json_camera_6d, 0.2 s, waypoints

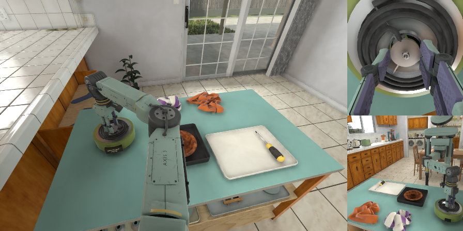R -306 51 789, 0 77 64, -31 61 -73, 43. Base. Head -22 40. Camera 642, 0 -77 -64
{"arm": {"position": [-0.306, 0.051, 0.789], "rotation": [0.950, 0.200, -0.241, -0.313, 0.611, -0.727], "gripper": 0.043}, "base": [0.000, 0.000, 0.000], "head": [-0.383, 0.698]}

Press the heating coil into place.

{"arm": {"position": [-0.306, 0.048, 0.787], "rotation": [0.950, 0.200, -0.241, -0.313, 0.611, -0.727], "gripper": 0.021}, "base": [0.000, 0.000, 0.000], "head": [-0.383, 0.697]}
